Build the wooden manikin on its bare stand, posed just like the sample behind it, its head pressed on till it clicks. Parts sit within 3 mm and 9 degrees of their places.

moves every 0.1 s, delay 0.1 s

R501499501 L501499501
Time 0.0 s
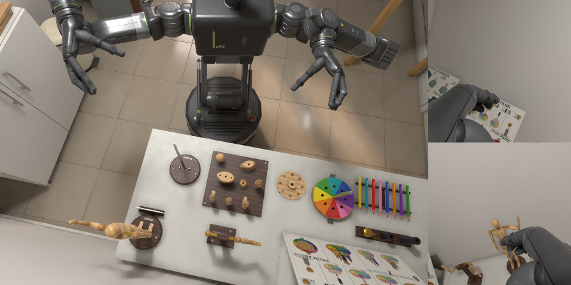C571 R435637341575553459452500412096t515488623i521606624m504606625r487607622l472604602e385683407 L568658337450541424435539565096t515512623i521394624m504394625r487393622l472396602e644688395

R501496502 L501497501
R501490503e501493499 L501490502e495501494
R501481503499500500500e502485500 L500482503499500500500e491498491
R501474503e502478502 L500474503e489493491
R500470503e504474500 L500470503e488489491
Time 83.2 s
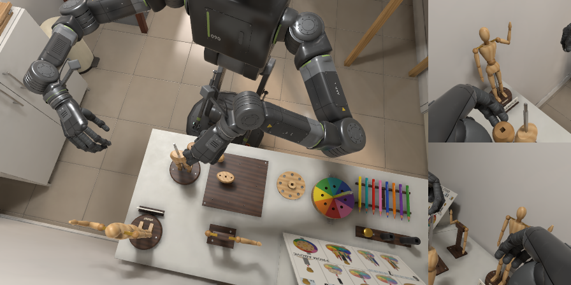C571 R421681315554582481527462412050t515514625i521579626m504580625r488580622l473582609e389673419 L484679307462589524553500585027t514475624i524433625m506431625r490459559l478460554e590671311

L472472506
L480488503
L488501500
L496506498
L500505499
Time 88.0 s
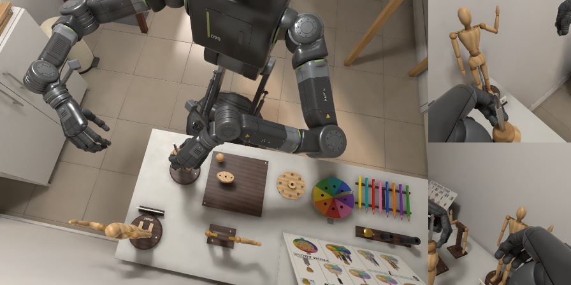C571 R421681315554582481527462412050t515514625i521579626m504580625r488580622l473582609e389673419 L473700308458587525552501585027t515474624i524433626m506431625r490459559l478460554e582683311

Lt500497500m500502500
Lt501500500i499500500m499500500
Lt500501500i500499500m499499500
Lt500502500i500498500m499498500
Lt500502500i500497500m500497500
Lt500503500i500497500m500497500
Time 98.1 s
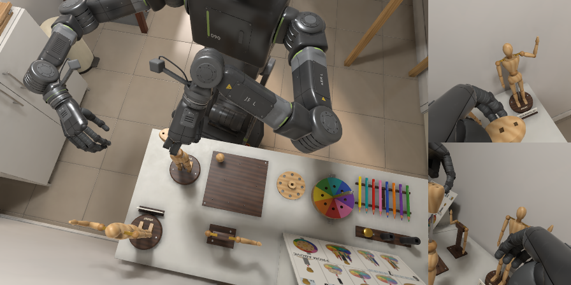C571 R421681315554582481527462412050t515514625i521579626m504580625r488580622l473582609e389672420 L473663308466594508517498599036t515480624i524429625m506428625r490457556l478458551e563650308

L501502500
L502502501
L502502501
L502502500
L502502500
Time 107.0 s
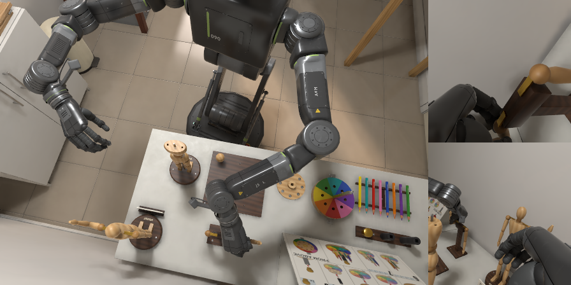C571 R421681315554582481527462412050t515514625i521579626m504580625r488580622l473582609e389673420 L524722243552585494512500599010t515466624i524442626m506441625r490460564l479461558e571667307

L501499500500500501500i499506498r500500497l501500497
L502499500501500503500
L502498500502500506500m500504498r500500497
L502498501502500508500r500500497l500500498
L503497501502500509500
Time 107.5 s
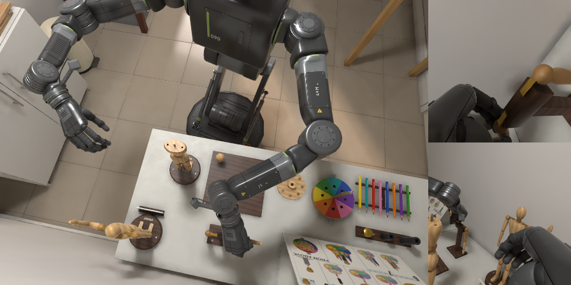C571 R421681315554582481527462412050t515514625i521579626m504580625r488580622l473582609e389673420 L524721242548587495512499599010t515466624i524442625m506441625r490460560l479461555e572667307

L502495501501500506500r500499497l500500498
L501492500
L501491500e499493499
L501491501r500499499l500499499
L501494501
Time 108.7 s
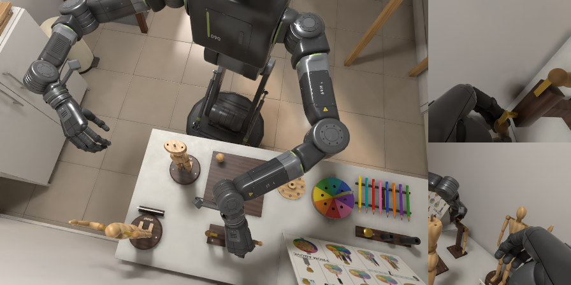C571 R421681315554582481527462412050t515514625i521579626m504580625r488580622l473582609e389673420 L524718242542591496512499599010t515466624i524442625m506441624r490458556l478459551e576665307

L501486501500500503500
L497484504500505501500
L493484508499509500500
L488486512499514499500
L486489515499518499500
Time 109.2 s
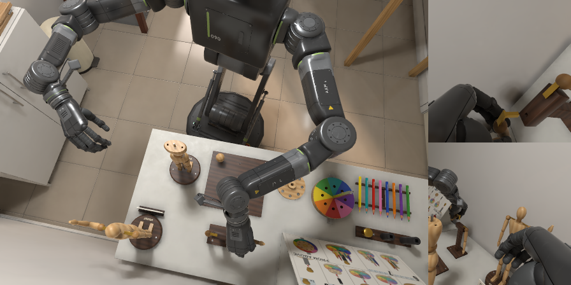C571 R421681315554582481527462412050t515514625i521579626m504580625r488580622l473582609e389673420 L522712244537593495517499599010t515466624i524442625m506441625r490458556l478459551e579663308

L484491516499520499500
L484491516498520499500
L484491516498520499500
L484491516499520499500e507494501
L484491517499520499500
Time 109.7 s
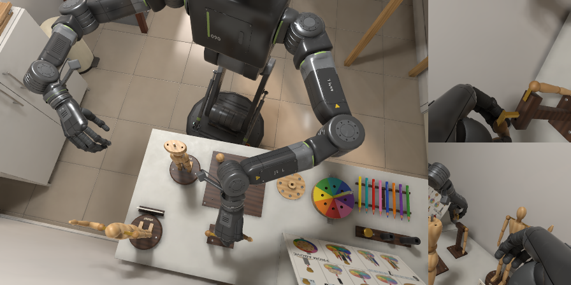C571 R421681315554582481527462412050t515514625i521579626m504580625r488580622l473582609e389673420 L515708250535591480547501588010t515466624i524442625m506441625r490458556l478459551e584662308

L484491517499520499500
L485490516498520499500
L484490516498521499500
L484491516499520499500
L485491516499520499500
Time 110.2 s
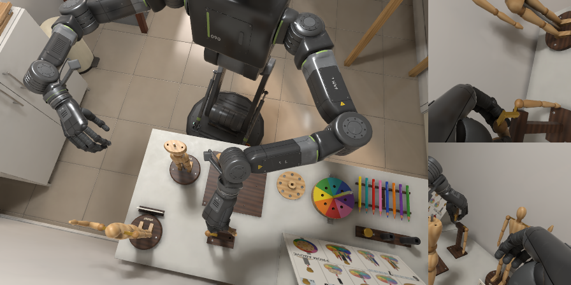C571 R421681315554582481527462412050t515514625i521579626m504580625r488580622l473582609e389673419 L506704257528590467574502567010t515466624i524442625m506441625r490458556l478459551e587660309

L485491516499520499500
L485491516498520499500e503494501
L484491516499520499500
L485490515499520499500
L485492516499520499500
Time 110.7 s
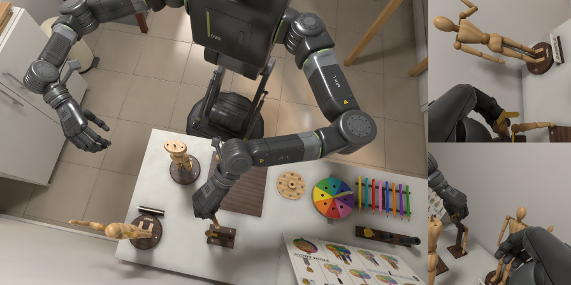C571 R421681315554582481527462412050t515514625i521579626m504580625r488580622l473582609e389672420 L498700264517588457592501539010t515466624i524442625m506441625r490458556l478459551e589658310

L485491516498520499500
L485491516499520500500
L485490515499521500500
L485490515499521501500
L485491515499520501500t502490497m500503499r500499500l500499500
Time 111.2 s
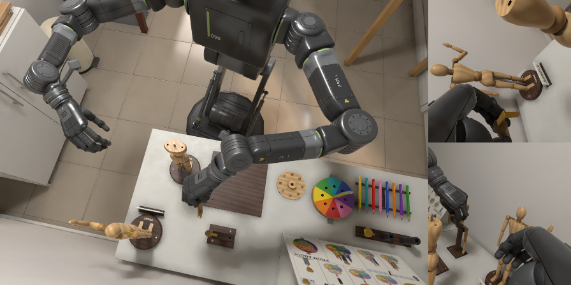C571 R421681315554582481527462412050t515514625i521579626m504580625r488580622l473582609e389672420 L490696271503587451600500506010t515466624i524442625m506441625r490458556l478459551e589657309

L485491515499520501500t502488496i499506498m500504499
L485491514499520501500t502490497
L485491514499520501500t502491497m500504499e492499498
L486491515500520501500t502490497e491500498
L485490515500520501500t501491497e490501498
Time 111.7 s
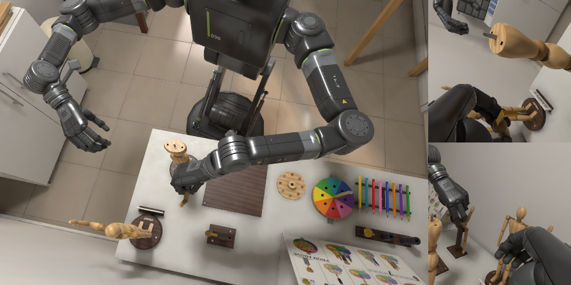C571 R421681315554582481527462412050t515514625i521579626m504580625r488580622l473582609e389672419 L481692278485586452596501472009t516466624i525442625m506441625r490457556l478458551e586657309

L485490514499521501500
L485491514499521501500
L485491514499520501500
L485491514499520501500
L485491514499520501500
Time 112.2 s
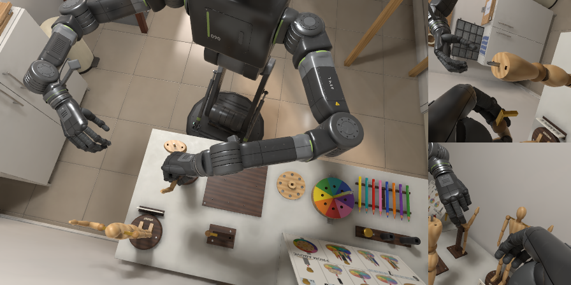C571 R421681315554582481527462412050t515514625i521579626m504580625r488580622l473582609e389673420 L473688285469585459581502442009t516466624i525442625m506441625r490457556l478458551e579658308

L485491514499521501500
L486491514499520501500
L487491513499520501500
L488491513499520501500e475497500
L489492513499520501500
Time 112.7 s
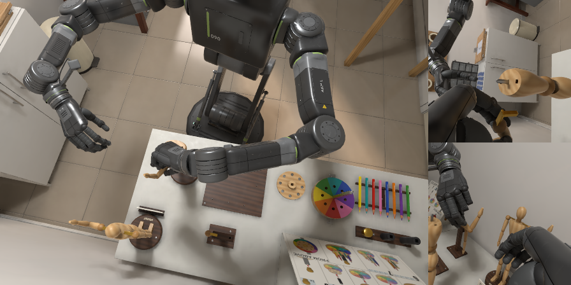C571 R421681315554582481527462412050t515514625i521579626m504580625r488580622l473582609e389673420 L465684292455584470557501418009t516466624i525442625m506441625r490457556l478458551e569660307

L490492513499520501500
L489491515499520501500
L489490517500520501500
L490489520500520501500
L492489521500520501500
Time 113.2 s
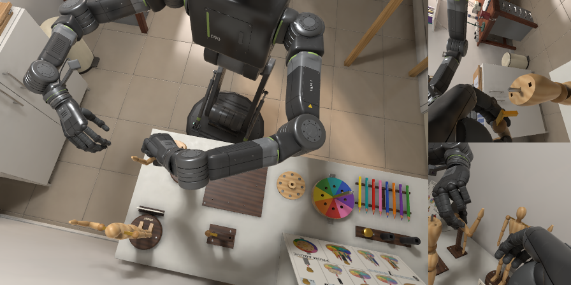C571 R421681315554582481527462412050t515514625i521579626m504580625r488580622l473582609e389673420 L458680299446583486526501404009t516466624i525442625m506441625r490457556l478458551e556659308

L495490521500520501500
L497491520500520501500
L499494516500518501500e479492506
L500497513500515501500
L503504508500509500500
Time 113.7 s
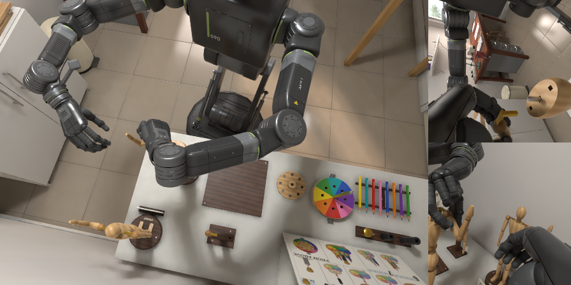C571 R421681315554582481527462412050t515514625i521579626m504580625r488580622l473582609e389673420 L455676309443582505493501400009t516466624i525442625m506441625r490457556l478458551e544657311

L505510506
L505508503
hold
L502499501
hold
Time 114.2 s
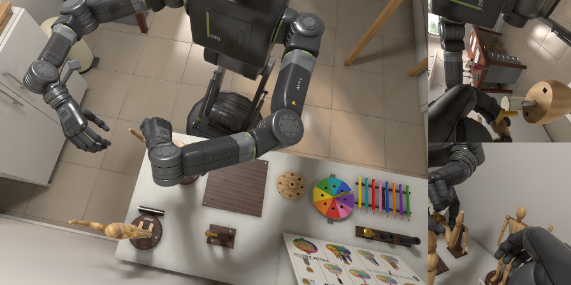C571 R421681315554582481527462412050t515514625i521579626m504580625r488580622l473582609e389673419 L456679312444582510485501401009t516466624i525442625m506441625r490457556l478458551e544658311

hold
L503500499501502501500
L504501497502503502500
L504503497502503502500
L503503498
hold
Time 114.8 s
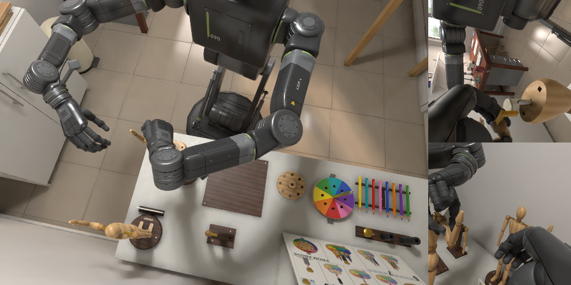C571 R421681315554582481527462412050t515514625i521579626m504580625r488580622l473582609e389673420 L456680311443581513482503402009t516466624i525442625m506441625r490457556l478458551e543659311

L502500501
hold
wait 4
L502498500
hold
hold
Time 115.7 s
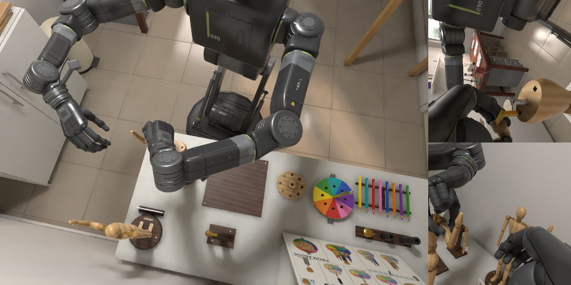C571 R421681315554582481527462412050t515514625i521579626m504580625r488580622l473582609e389673420 L457680311443581513482503402009t516466624i525442625m506441625r490457556l478458551e543660311

L502499501
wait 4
L502500501
L502501501
L502502501
L501502501
L501502501
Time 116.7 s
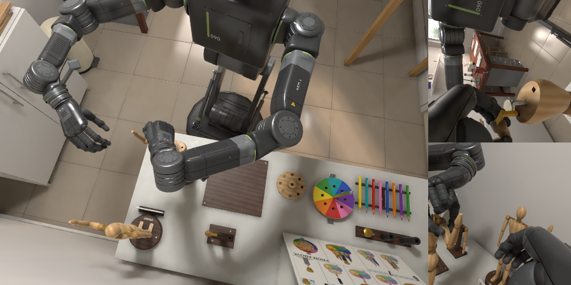C571 R421681315554582481527462412050t515514625i521579626m504580625r488580622l473582609e389673420 L457681311443581513482503402009t516466624i525442625m506441625r490457556l478458551e544660311

L501502501t501492498m499505498
L502503501
L502503500
L502503500
L502502500
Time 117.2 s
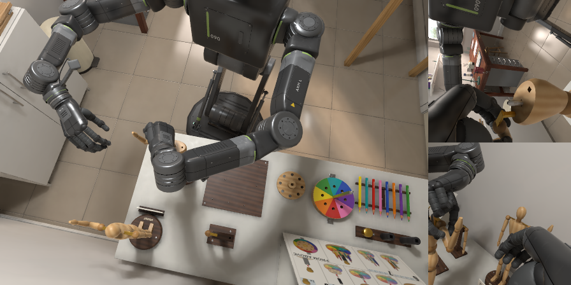C571 R421681315554582481527462412050t515514625i521579626m504580625r488580622l473582609e389673420 L457683311443581513482503402009t516467624i524442625m506442625r490457556l478458551e544661311

L501502501
hold
hold
hold
L502498501500501503500
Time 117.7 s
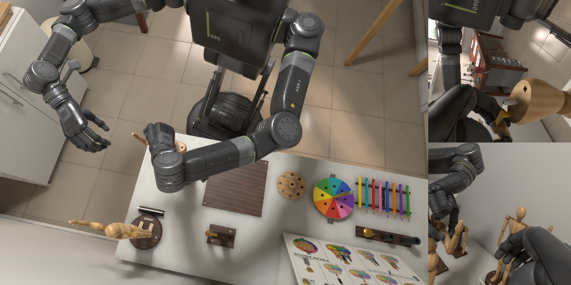C571 R421681315554582481527462412050t515514625i521579626m504580625r488580622l473582609e389673420 L457684311443581513482503402009t516467624i524442625m506442625r490457556l478458551e544662311

L503498501499501504500
L503499501499501505500
L502500500t501493498i499504499m500502499
L502501500t500498500i500501500m500501500
Lt500501500i500499500m500499500
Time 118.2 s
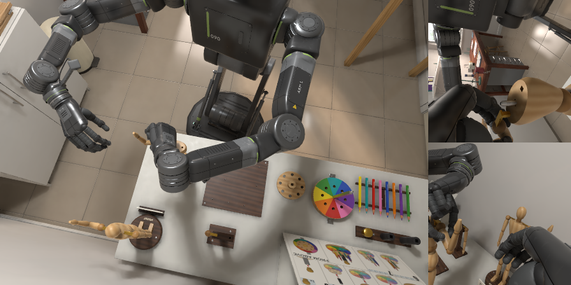C571 R421681315554582481527462412050t515514625i521579626m504580625r488580622l473582609e389673420 L457684311439578513481501402010t516467624i524442626m506442625r490457556l478458551e546663310

Lt500502500i500499500m500499500
Lt500502500i500498500m500498500
Lt500502500i500497500m500497500
Lt500505500i500493500m500493500r500501501l500501501
Lt500509500i500489500m500490500r500500503l500500503
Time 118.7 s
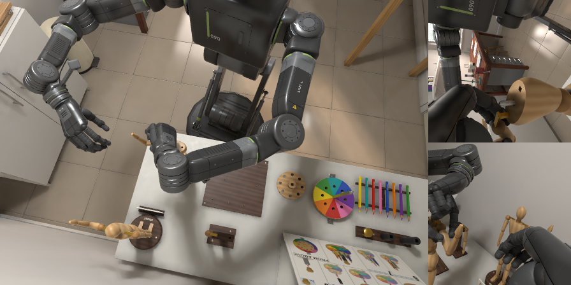C571 R421681315554582481527462412050t515514625i521579626m504580625r488580622l473582609e389673420 L457684311439578513481501402015t515470624i525439626m506439625r490457556l478458551e546663310

Lt500507500i499491500r500501504l500501504
Lm501495500r500503504l501502506
Lr500502506l501502503
hold
L502498501l500500502
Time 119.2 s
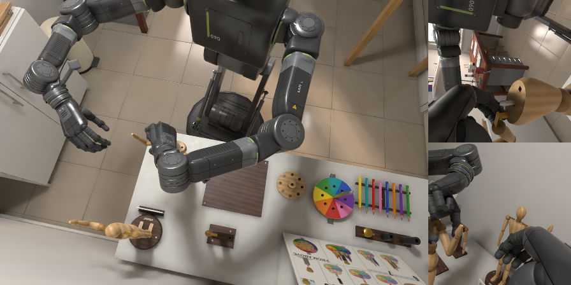C571 R421681315554582481527462412050t515514625i521579626m504580625r488580622l473582609e389673420 L457684311439578513481501402033t515477624i524429626m506430625r490460563l478460557e546663310

L505491500r500500502
L510483499
L515474495r500500501l501500501e508486498
L519471491e510483498
L517479485
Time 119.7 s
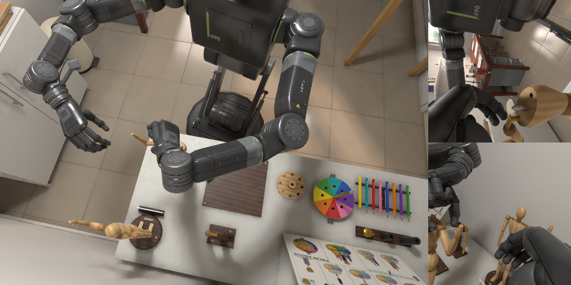C571 R421681315554582481527462412050t515514625i521579626m504580625r488580622l473582609e389673420 L460677310439578513481501402033t515477624i524429626m507430625r490460566l478460559e548661310

L513493482l500501501
L508505486
L504509494
L502511499
L502510500
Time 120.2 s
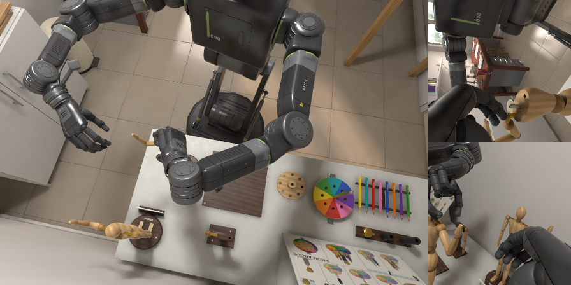C571 R421682315554582481527462412050t515514625i521579626m504580625r488580622l473582609e389673420 L464676304439578513480502402033t515477624i524429626m507430625r490460566l478461560e549658309

L502507501
L501502501
hold
hold
hold
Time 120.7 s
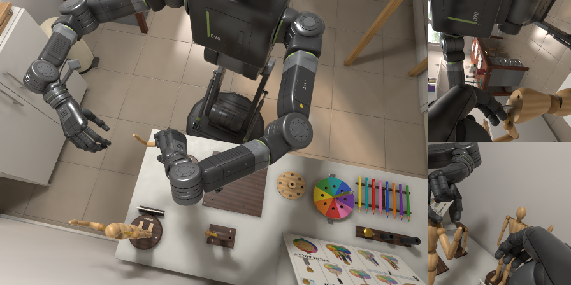C571 R421681315554582481527462412050t515514625i521579626m504580625r488580622l473582609e389673420 L465678304439578513481502402033t515477624i523430625m507430625r490460566l478461560e550660309

L501492500
L502483500500499501500i501499500
L503480498500495501500
L506485495500490500500
L508493493500485500500e524499496
L508498492500481500500i500501500
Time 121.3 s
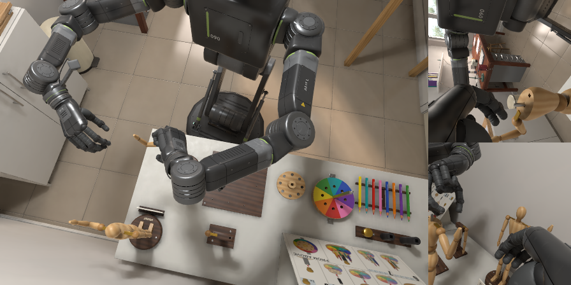C571 R420682315554582481527462412050t515514625i521579626m504580625r488580622l473582609e389673420 L465673302438578510487502401033t515477624i524429625m507430625r490460566l478461560e551658309

L509503491500480500500
L508504491500479500500
L508505491501480500500
L508505491501480500500
L508505490500480499500e525501500
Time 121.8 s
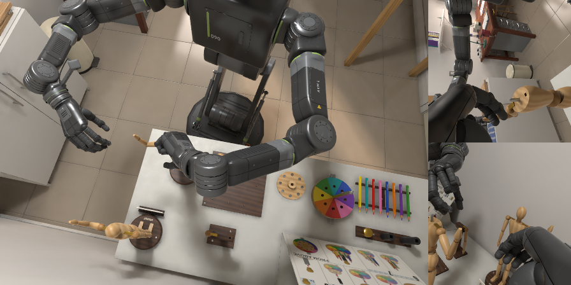C571 R421681315554582481527462412050t515514625i521579626m504580625r488580622l473582609e389673420 L468674297439578489519502402033t515477624i524430625m507430625r490460566l478461560e565660307

L508505490500479499500e523498500
L508505490500480500500e523498501
L507505490500480500500
L507505490500480500500
L507504490500480500500
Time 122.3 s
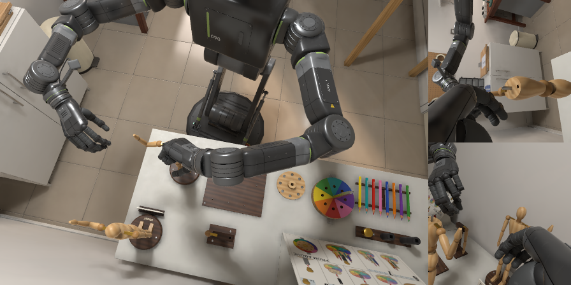C571 R421681315554582481527462412050t515514625i521579626m504580625r488580622l473582609e389673420 L472677291447579470551502414033t515477624i524430625m507430625r490460566l478461560e577660307

L507505490500480500500
L507505490500479499500
L507505490501479499500
L507505490500479500500e509489502
L506505489500480500500
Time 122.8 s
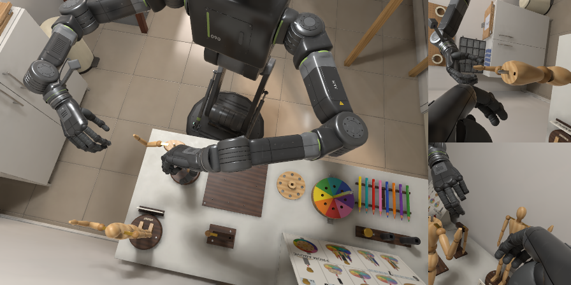C571 R421681315554582481527462412050t515514625i521579626m504580625r488580622l473582609e389673419 L475680285461580454577501437033t515477624i524430625m507430625r490460566l478461560e584658308

L506505490500480500500
L507505489500479499500
L507505489500479499500
L506505489500479500500
L506505490501480500500
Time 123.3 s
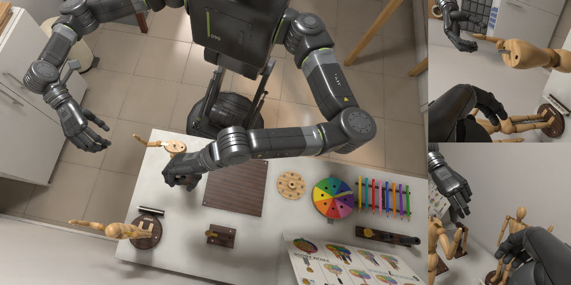C571 R421681315554582481527462412050t515514625i521579626m504580625r488580622l473582609e389673419 L478683279480580444594501467033t515477624i524430625m507430625r490460566l478461560e586654309

L506505489500480500500
L506505489500480500500
L506505489500479501500
L506505489501479501500e489498498
Re500499499 L506505488500479500500e488496498
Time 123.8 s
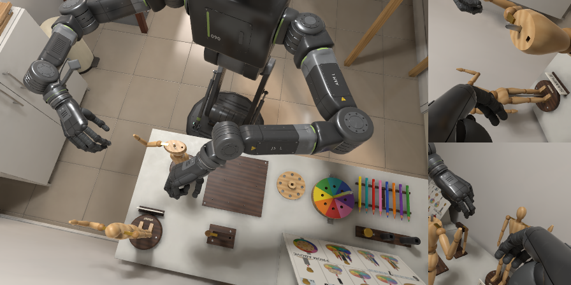C571 R421681315554582481527462412050t515514625i521579626m504580625r488580622l473582609e389673419 L482686273499581441600501500033t515477624i524430625m507430625r490460566l478461560e583653309

L506505487500479500500
L506503488500480500500
L507507489501480500500
L506505488500480500500
L506505488500479501500
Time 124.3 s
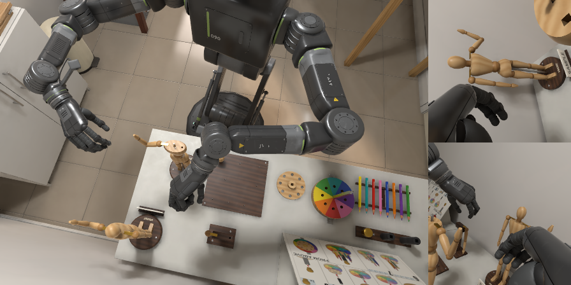C571 R421682315554582481527462412050t515514625i521579626m504580625r488580622l473582609e389672420 L485689267519582445594501534033t515477624i524430625m507430625r490460566l478461560e577653308

L506505488500479500500
L507505487500479500500
L507505487500480500500
L507505487500480500500e479500500
L506505488501480500500e479499501
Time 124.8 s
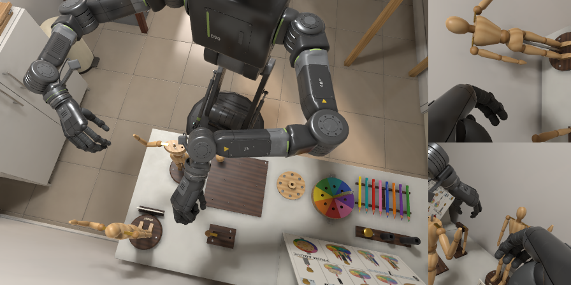C571 R421681315554582481527462412050t515514625i521579626m504580625r488580622l473582609e389672420 L488692261536582455577501564033t515477624i524430625m507430625r490460566l478461560e568654307

L506504488500480501500e477499501
L506505489500480501500
L506506489500480500500
L506505490501479500500
L506505490500479500500
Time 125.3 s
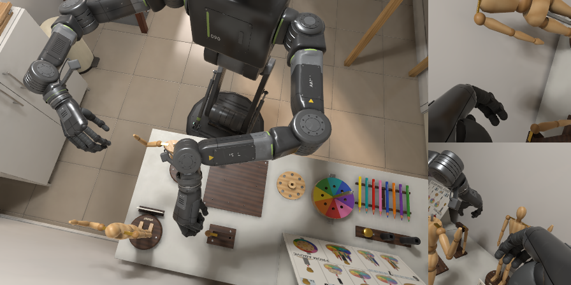C571 R421682315554582481527462412050t515514625i521579626m504580625r488580622l473582609e389672420 L491695256548583470551501586033t515477624i524430625m507430625r490460566l478461560e558654308

L505505491500480501500
L505507490500480500500
L508514487500483500500
L509524485500486500500
L508535489500491501500
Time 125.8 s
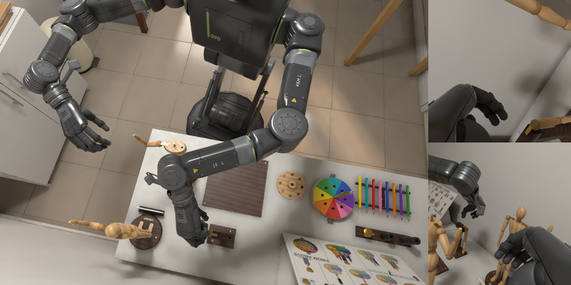C571 R421681315554582481527462412050t515514625i521579626m504580625r488580622l473582609e389672420 L493699251555583489520500598033t515477624i524430625m507430625r490460566l478461560e546657310

L504542496500495500500
L502538500e495517504
L501526501
L502512500
hold
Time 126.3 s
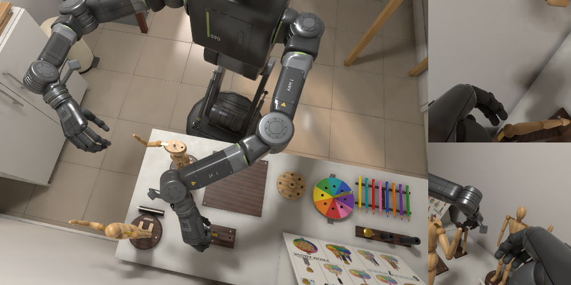C571 R421681315554582481527462412050t515514625i521579626m504580625r488580622l473582609e389672420 L495716248556583494511500599033t515477624i524430625m507430625r490460566l478461560e542665312

hold
hold
L501506501500501501500
L500513500
L501517500500501500500
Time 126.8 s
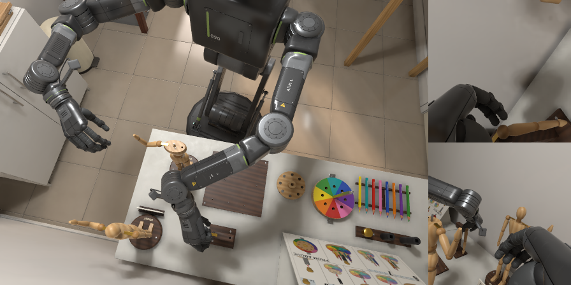C571 R421681315554582481527462412050t515514625i521579626m504580625r488580622l473582609e389672420 L495719248555583493512500599033t515477624i524430625m507430625r490460566l478461560e542666312

L501514500
L502508501
L501503501
hold
Lt500497500i500503500m500503500
Lt500492500i500509500m500508500
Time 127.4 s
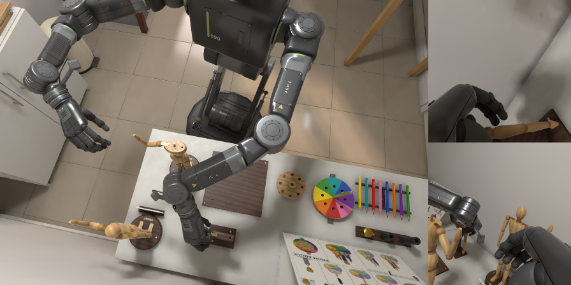C571 R421681315554582481527462412050t515514625i521579626m504580625r488580622l473582609e389672420 L495724248555583493512500599033t515477624i524430625m507430625r490460566l478461560e541669312

Lt500488500i500512500m500512500
Lt500489500i500506500m500510500
Lt500496500i499506500
Li499502499m500501499
Lt500494498i499505499m499504498r500500499l501499499
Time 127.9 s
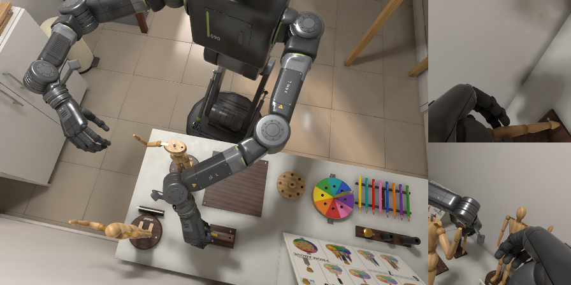C571 R421681315554582481527462412050t515514625i521579626m504580625r488580622l473582609e389672420 L495724248555583493512500599013t515468625i524440626m507440626r490460566l478461560e541669312

Lt501488496i499505498m499506497r500500497l501500497
Lt501490497i499504499m499505498
Lt501490497i499505499m500506498r500500497l501500497
Lr500500497l501499497
L501499501499500497500m500507497
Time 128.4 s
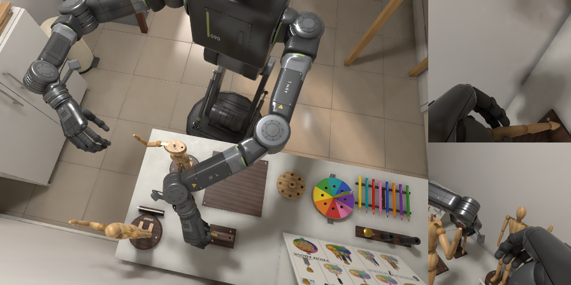C571 R421681315554582481527462412050t515514625i521579626m504580625r488580622l473582609e389672420 L495724248555583493512500599011t515466624i523441626m506440626r490460563l479461557e541669312

L501499501499500494500r500500497l500500498
L500500501498500492500r500499497l500500498
L500499501498500492500
L501496501499500494500t500491497r500499497l500499498
L502492501
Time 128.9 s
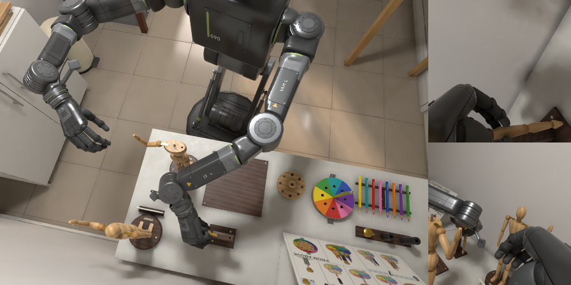C571 R421681315554582481527462412050t515514625i521579626m504580625r488580622l473582609e389672420 L495724248562578491512501599011t515467624i524441626m506440626r490459559l479460553e536670314

L503489501
L503489501r500499499l500499499
L503492501t500489497i499506498m500507497
Lt500488496m500508496l500499499
Lt501489497m500507497r499499499
